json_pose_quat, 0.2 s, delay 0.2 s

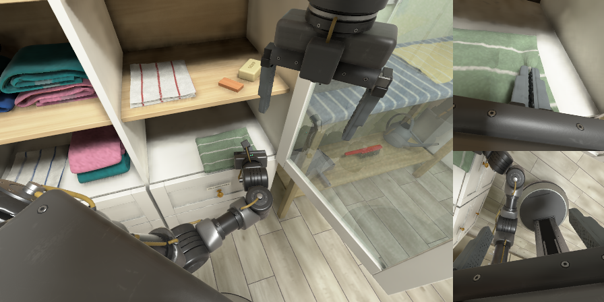R 382 55 443, 0 0 -100, 0 -100 0, 110. L 654 238 17, 81 48 -33, 52 -85 4, 3. Camera 118 37 644, 58 31 -76, 48 -88 0
{"right": {"position": [0.382, 0.055, 0.443], "rotation": [0.000, -1.000, 0.000, 0.000], "gripper": 0.110}, "left": {"position": [0.654, 0.238, 0.017], "rotation": [0.138, -0.782, -0.232, -0.562], "gripper": 0.003}}

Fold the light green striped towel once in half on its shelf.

{"right": {"position": [0.383, 0.055, 0.443]}, "left": {"position": [0.669, 0.224, 0.014], "rotation": [0.139, -0.783, -0.233, -0.560], "gripper": 0.004}}
